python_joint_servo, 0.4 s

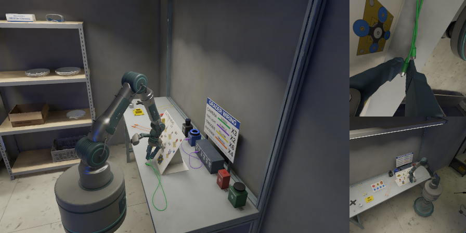R joints -50 40 117 15 37 -78, 272 348 42, -26 -7 -96, -87 -41 27, 12. Torso joints 281. Base. Camera 391 -910 957, 4 90 -43, 100 -3 3
arm.servo_j([-0.873, 0.699, 2.042, 0.260, 0.642, -1.357])
arm.gripper.move(0.012)
torso.move(0.281)
base.move(0.000, 0.000, 0.000)

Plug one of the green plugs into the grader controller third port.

arm.servo_j([-0.813, 0.489, 2.183, 0.279, 0.538, -1.185])
arm.gripper.move(0.000)
